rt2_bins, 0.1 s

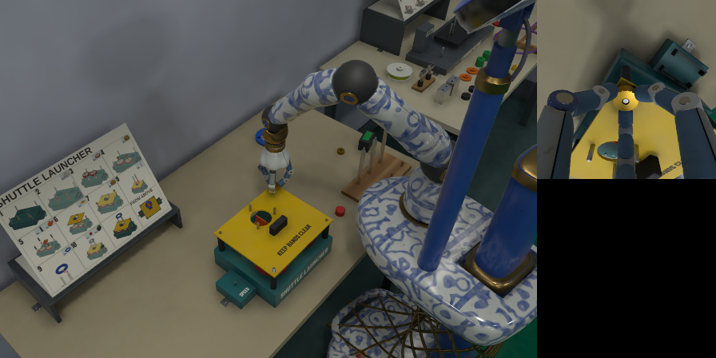R 449 225 903, -1 0 -100, -98 -22 1, 22, tips 0 -19 146, 14 11 145, -19 10 146. Base. Camera -418 936 2022, 56 -44 -70, -62 -78 0

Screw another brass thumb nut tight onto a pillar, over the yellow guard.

0 128 129 129 128 128 126 242 128 128 128 128 128 128 127 128 129 128 128 128
